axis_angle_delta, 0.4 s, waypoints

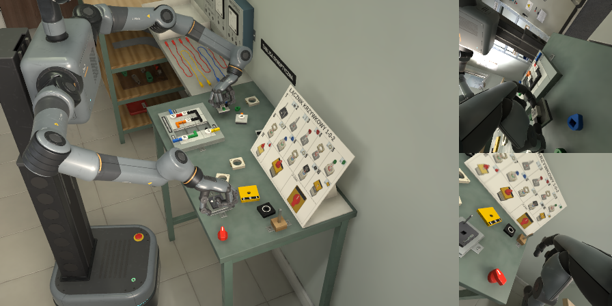R 542 -402 142, 17 -31 -93, 97 22 10, 39, tips 17 8 116, 27 84 117, 6 44 75, -13 40 67. L 566 243 37, 12 -39 -91, 88 47 -8, 17, tips 17 -23 108, 26 -68 109, 6 -44 67, -13 -41 59. Camera 539 -1415 1292, 2 74 -67, 100 -4 -1

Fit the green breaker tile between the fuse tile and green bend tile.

right position: -0.1 0.0 0.1; rotation: -0.16 -0.23 -0.96 0.4; gripper: 3.9; thumb: 0.0 0.0 0.0; index: 0.0 0.0 0.0; middle: 0.0 0.0 -0.1; ring: 0.0 0.0 0.0
left position: -7.1 -3.8 3.0; rotation: -0.21 0.10 0.97 0.4; gripper: 1.4; thumb: 0.0 -0.1 -0.1; index: 0.0 0.4 -0.1; middle: 0.0 0.0 0.0; ring: 0.0 0.0 0.0
